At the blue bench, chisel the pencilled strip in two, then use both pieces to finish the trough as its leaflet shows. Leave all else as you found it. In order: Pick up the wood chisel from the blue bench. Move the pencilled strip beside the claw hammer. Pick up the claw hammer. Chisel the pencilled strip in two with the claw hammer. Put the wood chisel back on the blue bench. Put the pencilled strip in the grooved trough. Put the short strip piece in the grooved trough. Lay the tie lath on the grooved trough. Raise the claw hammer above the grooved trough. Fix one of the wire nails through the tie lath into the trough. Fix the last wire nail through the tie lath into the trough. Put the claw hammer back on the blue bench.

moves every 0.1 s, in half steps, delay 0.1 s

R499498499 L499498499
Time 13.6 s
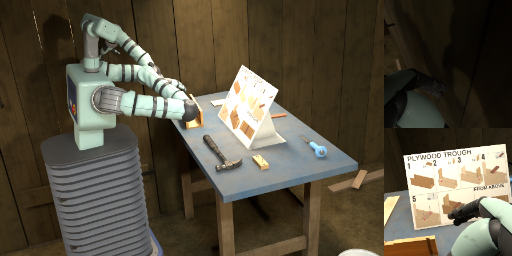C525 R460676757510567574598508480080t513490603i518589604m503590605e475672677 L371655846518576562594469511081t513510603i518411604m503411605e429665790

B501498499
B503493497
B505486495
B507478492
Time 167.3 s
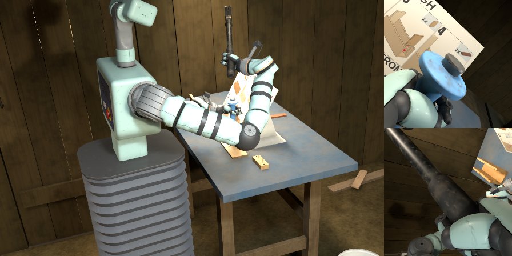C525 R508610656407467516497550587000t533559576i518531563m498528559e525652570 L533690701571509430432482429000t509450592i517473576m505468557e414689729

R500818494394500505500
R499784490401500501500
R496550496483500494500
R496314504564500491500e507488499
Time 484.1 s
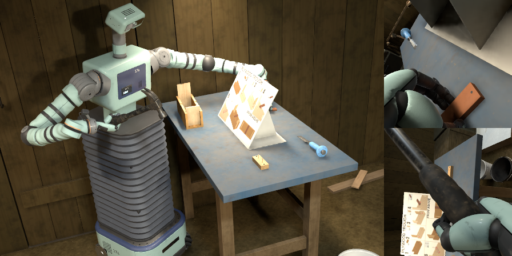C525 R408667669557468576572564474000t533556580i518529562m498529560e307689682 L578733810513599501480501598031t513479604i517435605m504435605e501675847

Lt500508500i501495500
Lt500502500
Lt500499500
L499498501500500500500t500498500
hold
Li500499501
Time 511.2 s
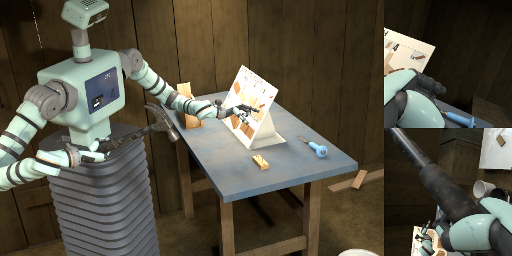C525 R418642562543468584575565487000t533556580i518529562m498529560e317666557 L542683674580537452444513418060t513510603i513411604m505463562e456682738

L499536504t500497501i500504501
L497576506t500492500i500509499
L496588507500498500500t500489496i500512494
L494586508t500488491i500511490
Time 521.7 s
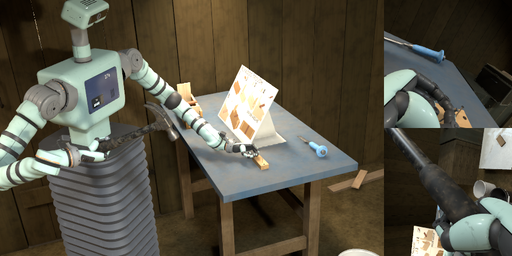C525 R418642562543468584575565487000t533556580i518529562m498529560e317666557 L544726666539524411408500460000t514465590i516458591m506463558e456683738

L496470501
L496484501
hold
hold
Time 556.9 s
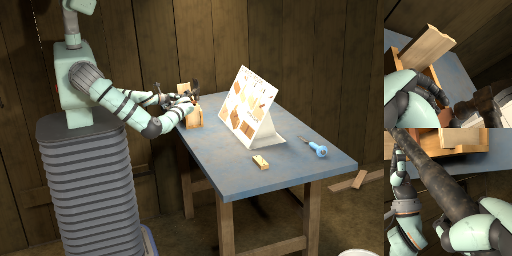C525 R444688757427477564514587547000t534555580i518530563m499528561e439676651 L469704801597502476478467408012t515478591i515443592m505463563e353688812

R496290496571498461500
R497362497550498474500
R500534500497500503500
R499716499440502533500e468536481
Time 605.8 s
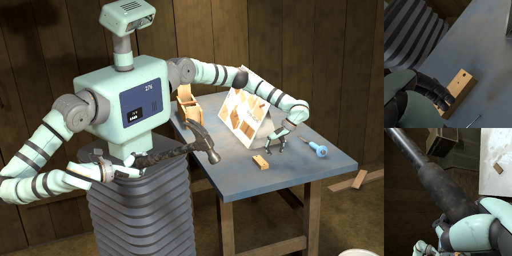C525 R450642533556469577572564473000t533555580i518529563m498529560e342663531 L565724669499600500599501516035t513485605i517438605m504437606e532650702

Lt500497499i500503499m500502499
Lt499500500i501500500m500501500
Lt500499500i500499500
hold
Lt500499500
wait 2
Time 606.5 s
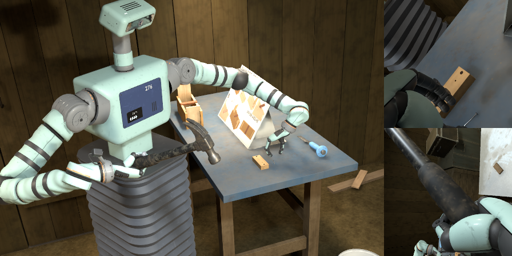C525 R450642533556469577572564473000t533555580i518529563m498529560e342663531 L565725669500600500599500516030t513482604i517439605m504439605e532651702

hold
hold
L499496501
hold
L499496501
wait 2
L500514503
L500532503
L501534501
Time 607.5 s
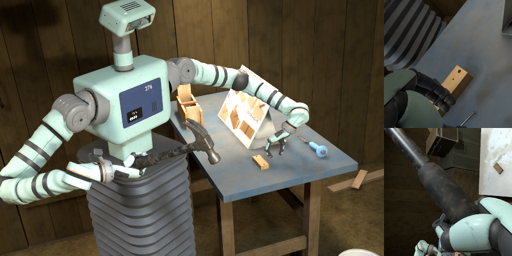C525 R450642533556469577572564473000t533555580i518529563m498529560e342663531 L565727670500600500599500516030t513482604i517439605m504439605e532652701

L501528501
L500518503501500499500
L503508503
L506502503
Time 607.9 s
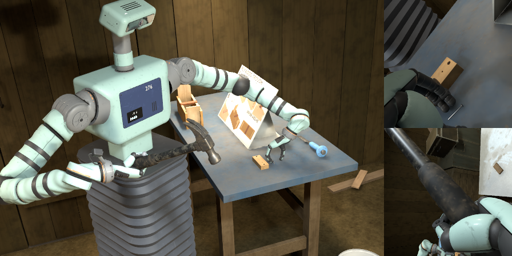C525 R450642533556469577572564473000t533555580i518529563m498529560e342663531 L566733670500600500599500516030t513482604i517439605m504439605e532656697

L508498503
L511498503
L511498503
L511498503
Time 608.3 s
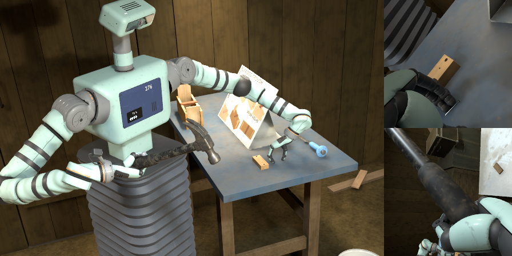C525 R450642533556469577572564473000t533555580i518529563m498529560e342663531 L569733670500600500599500516030t513482604i517439605m504439605e533656695

L511498503
L513498504
L511496506
L508498503
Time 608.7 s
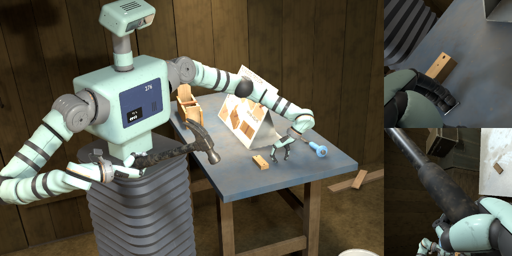C525 R450642533556469577572564473000t533555580i518529563m498529560e342663531 L571733671500600500599500516030t513482604i517439605m504439605e535656692

L506498503
L504496501
L503496500
L499488501
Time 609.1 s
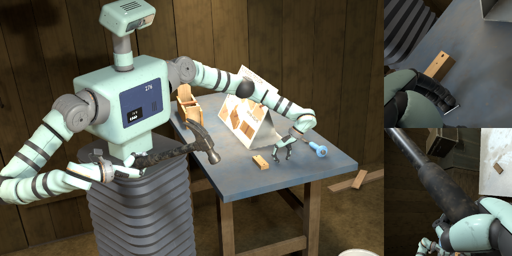C525 R450642533556469577572564473000t533555580i518529563m498529560e342663531 L573733671500600500599500516030t513482604i517439605m504439605e536656690

L492478500
L483468500
L479466498e487488535
L484476501
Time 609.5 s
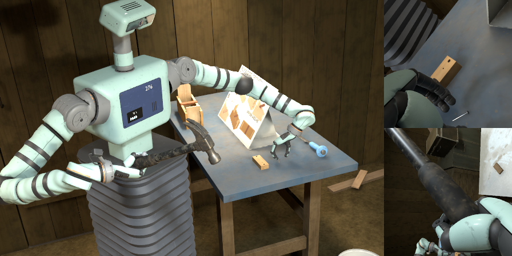C525 R450642533556469577572564473000t533555580i518529563m498529560e342663532 L571728670501600501599499516030t513482604i517439605m504439605e535653694

L493490501
hold
hold
hold
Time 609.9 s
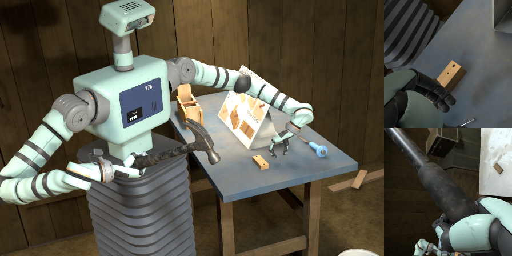C525 R450642533556469577572564473000t533555580i518529563m498529560e342663531 L570727670500600500599500516030t513482604i517439605m504439605e534653697

Lt500503501i500496501m500503498
Lt500511502i499487502m500515489
Lt500521500i497480500m501522474
Lt500524498i496478498m501520466
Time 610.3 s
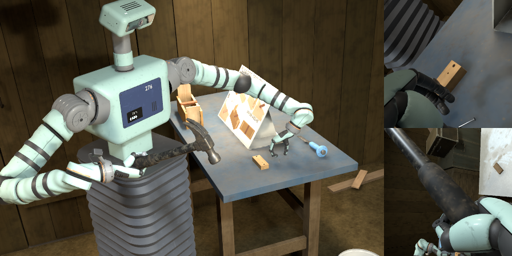C525 R450642533556469577572564473000t533555580i518529563m498529560e342663532 L570727670500600500599500516036t513489606i517431607m504449599e534653697

Lt500518497i496484497m501509473
Lm501502483
hold
Lm500500496
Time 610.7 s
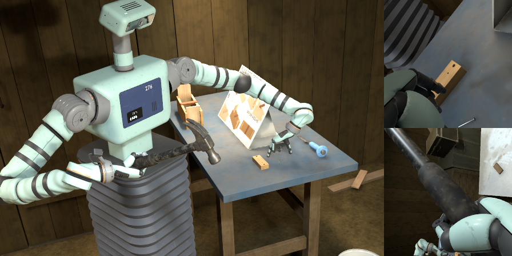C525 R450642533556469577572564473000t533555580i518529563m498529560e342663531 L570727670500600500599500516059t513509603i513411604m505463565e534653697

L499498501500502500500t500493501i500502501m500500498
L497500500500512500500t500490498i500508501
L497502497500520500500t500486493i500511497
L497504497500524500500t500487487i500511492
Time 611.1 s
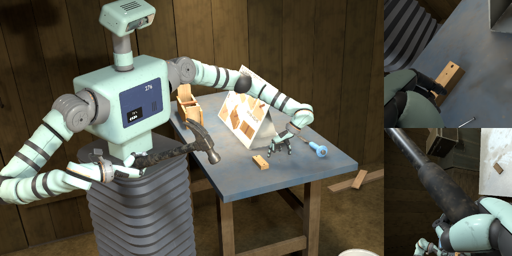C525 R450642533556469577572564473000t533555580i518529563m498529560e342663532 L570727670500600500599500510049t513502603i513417605m505463563e534653696

L497504497500526500500t500490489i500511487
L499504499500528500500t501489493i501510490
L497502497500524500500t501490497i501510494
L497500500500514500500t501490499i501510498
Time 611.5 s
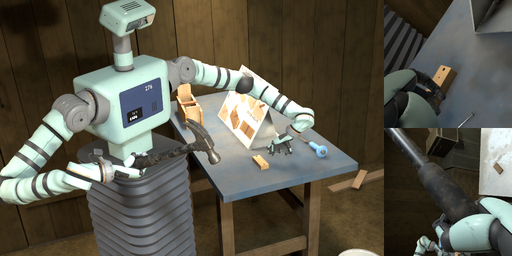C525 R450642533556469577572564473000t533555580i518529563m498529560e342663531 L570729669500600500600500490027t513487591i513432592m505463563e536652693

Lt501490500i501511500
Li501511500
Li501505500
L497502500t500497500i500504500
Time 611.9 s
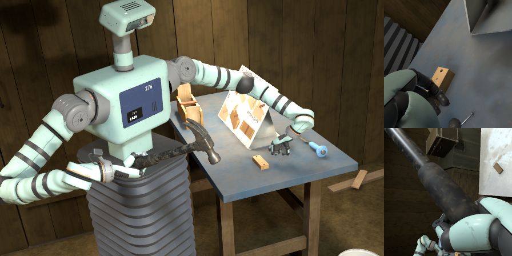C525 R450642533556469577572564473000t533555580i518529563m498529560e342663532 L570729669500600500599500486010t514476591i514445592m505463562e536652692

L497506500t499504499i500503499
L499508501t500497497i502510496m500500498
L499508501t500499500i500501500m500499500
L499508501t501497500m500500501
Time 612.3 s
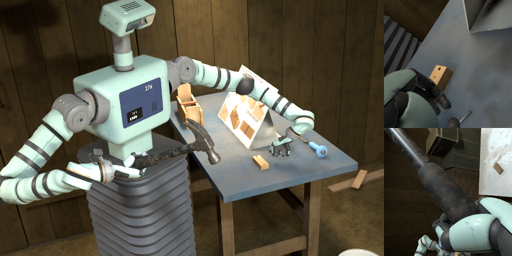C525 R450642533556469577572564473000t533555580i518529563m498529560e342663532 L570731669500600500599500486005t514475590i516452590m505463561e536653692

L499508501t501498499i499500500m500500501
Lt500499500i499498500
Li500498501
Lt500501501
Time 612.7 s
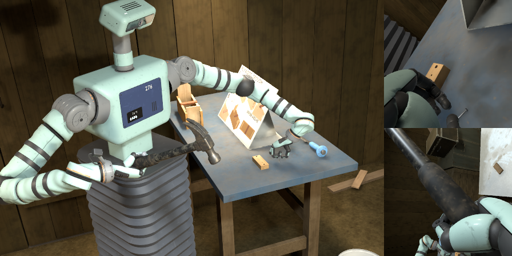C525 R450642533556469577572564473000t533555580i518529563m498529560e342663532 L570733669500600500599500486004t515473590i515449591m505463562e536654690

hold
L497500503
L497508503
L497514503499502499500
L497514503
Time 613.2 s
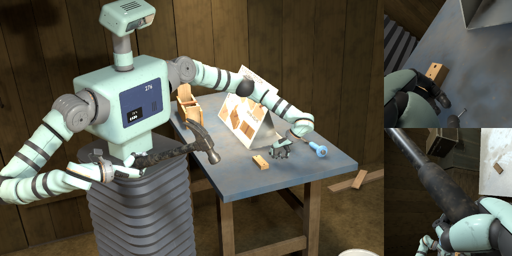C525 R450642533556469577572564473000t533555580i518529563m498529560e342663532 L569734669500600500599500486006t515474590i515447592m505463562e536655690

L497512503
L499510501
L499508501
hold
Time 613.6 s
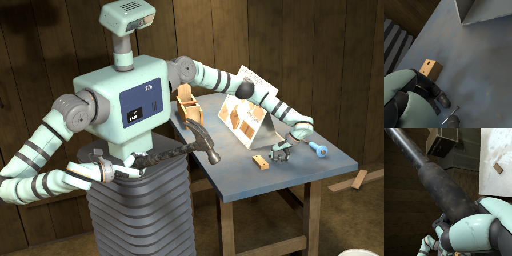C525 R450642533556469577572564473000t533555580i518529563m498529560e342663532 L569737669500600500599500486006t515474590i515448591m505463562e536657689

hold
hold
Lt500497501i500502501
Lt500495501i500504501
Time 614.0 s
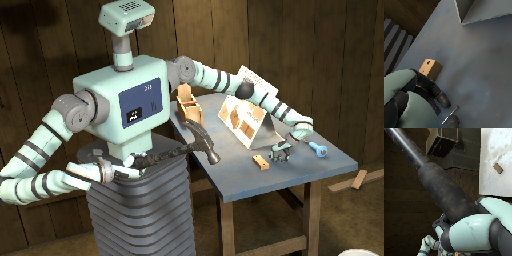C525 R450642533556469577572564473000t533555580i518529563m498529560e342663531 L569737669500600500599500486005t515473590i515448591m505463562e536657688

hold
Lt500497500i500504501
Lt500498500i500504501
Lt500498500i500504501
Lt500497500i501504500
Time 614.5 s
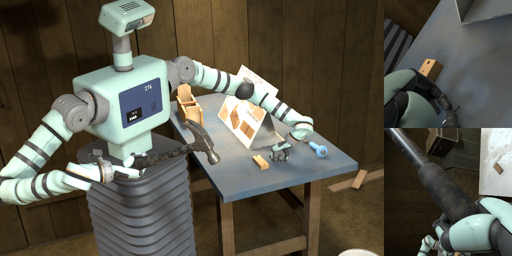C525 R450642533556469577572564473000t533555580i518529563m498529560e342663531 L569737669500600500599500486000t515469590i516453591m505463562e536657688

Lt500497500i501504500
Lt500497500
Lt500499499i500501500
Lt500498499i500502499m500500499
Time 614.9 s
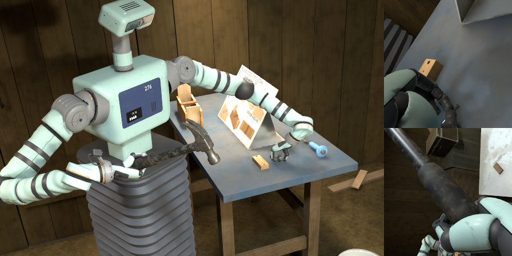C525 R450642533556469577572564473000t533555580i518529563m498529560e342663531 L569737669500600500599500486000t515466590i516456591m505463562e536657688

Li500503499m500500498
Lt500497499
Lm500500498
hold
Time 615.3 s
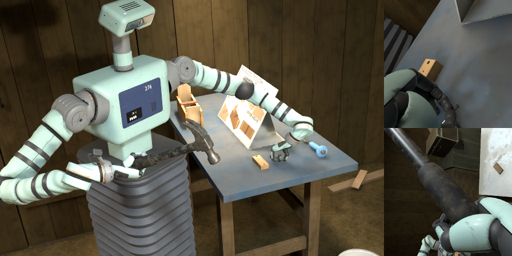C525 R450642533556469577572564473000t533555580i518529563m498529560e342663531 L569737669500600500599500486000t515466590i516456591m505463561e536657688

hold
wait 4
L500498503
L500494503
L500488503
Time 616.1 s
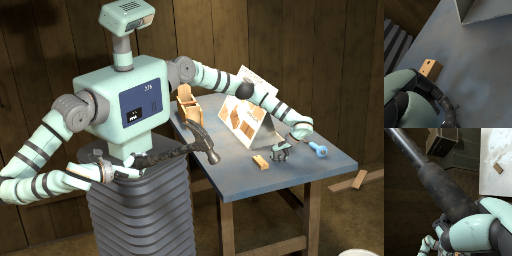C525 R450642533556469577572564473000t533555580i518529563m498529560e342663531 L569737669500600500599500485000t515466590i516456591m505463560e536657688

L499484501
L497484500
L496484501t501496498i501504498
L497482503m500500499
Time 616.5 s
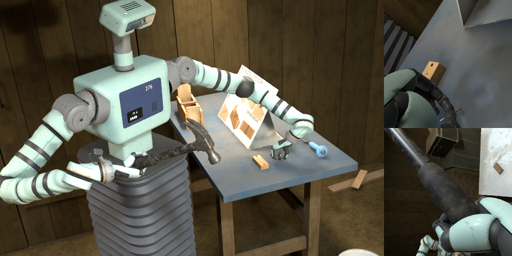C525 R450642533556469577572564473000t533555580i518529563m498529560e342663532 L569735669500600500599500485000t515466590i516457591m505463559e536655690

L499482501t501495497i501505497
L499482501t501494497i501506497
L499484501t501493496i501507496m500500499
L499490501
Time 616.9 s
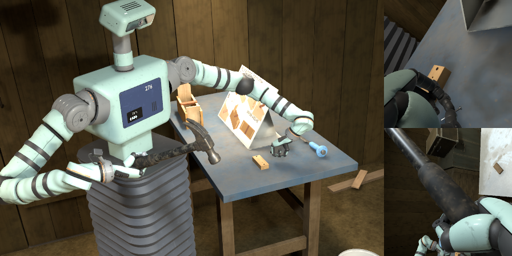C525 R450642533556469577572564473000t533555580i518529563m498529560e342663532 L569731669501600500599499486000t515466590i517457592m505463559e536653692

Lt501492496i500508495
hold
Lt502490495i501509494m500500499
L497492503
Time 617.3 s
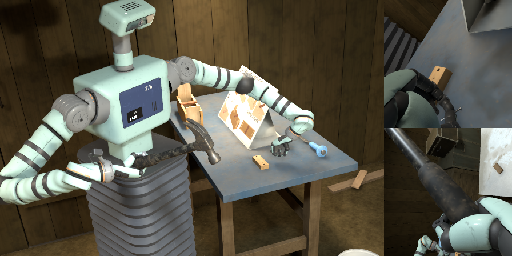C525 R450642533556469577572564473000t533555580i518529563m498529560e342663532 L570731669500600500599500486000t514466590i516457592m505463558e536653692

L496474501t502489494i502510493
L497456500
L496448501t503488493i503511492m500500499
L492448500500498500500e497476523
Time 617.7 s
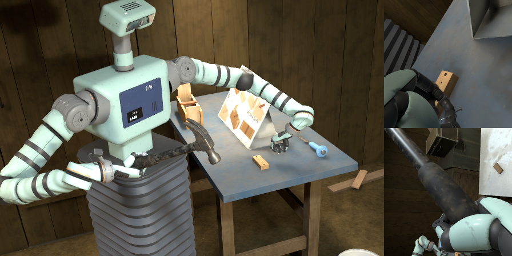C525 R450642533556469577572564473000t533555580i518529563m498529560e342663532 L569724669501600500599499485000t514466591i516457592m505463557e536649695

L480448494500494500500t503487492i503513491
L469448491499492501500
L458450488499490501500t503486491i503513490m500499499
L452452485500488503500t503485490i503514489
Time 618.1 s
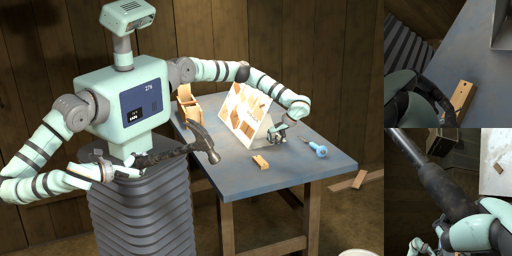C525 R450642533556469577572564473000t533555580i518529563m498529560e342663532 L564713668501600500599499490000t514466591i516457592m506463556e534643702

L451452484500488503500
L449450482499488501500t503484489i503515488m500500499
L448452484499488501500
L452456485499488501500t504483489i504516487m500500499
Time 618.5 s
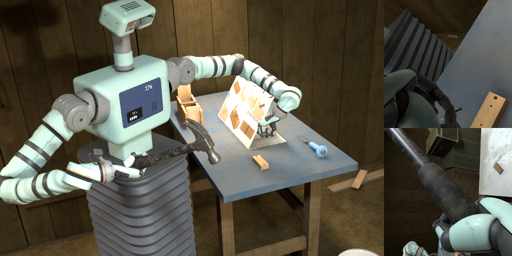C525 R450642533556469577572564473000t533555580i518529563m498529560e342663531 L554703664501600500600499499000t514466591i516457592m506462555e531637709

L470472492
Lt504482488i504517486m500500499
L497496500
Lt504481486i504518484m500500499
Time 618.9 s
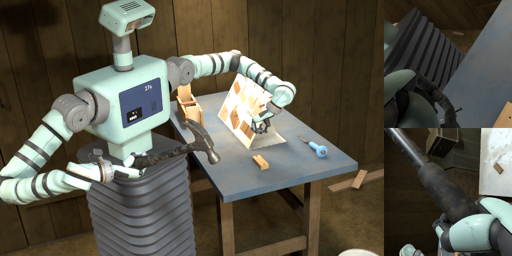C525 R450642533556469577572564473000t533555580i518529563m498529560e342663531 L549698662501600500600499503000t514466591i516457592m506462554e528634713

B500500501
B495501508
B485502521
B475504536
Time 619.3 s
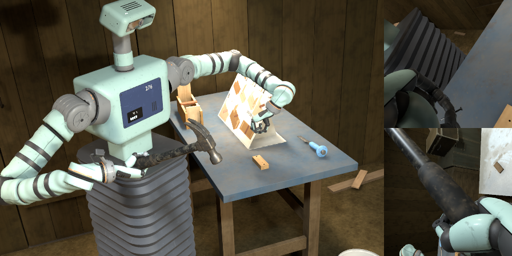C525 R452643534555469577572564475000t533555580i518529563m498529560e342663531 L548698665500600500600500504000t514466591i516457592m506462553e527634715

B467505550
B459505560
L496498507 B454505567
L496498501500498500500 B453505570
